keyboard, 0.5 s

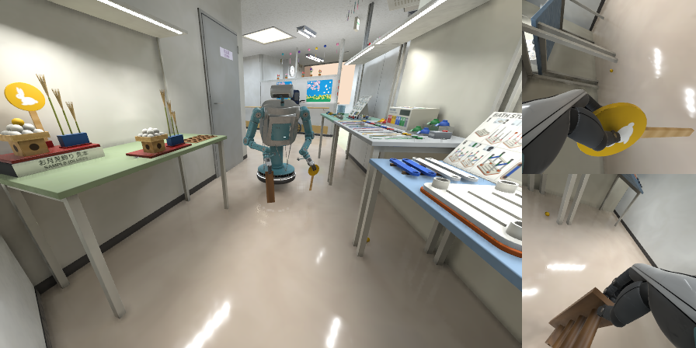R 74 648 1686, 6 100 2, 6 2 -100, 6, tips 15 34 124, 22 54 125, 5 55 125. L 540 689 1858, 44 88 17, -31 -2 95, 3, tips 14 -35 124, 19 -53 126, 4 -54 125. Base. Camera 1036, -1 37 93, 100 1 0

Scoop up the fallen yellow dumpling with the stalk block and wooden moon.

R> x6 L> x3 B 117 -6 9.7
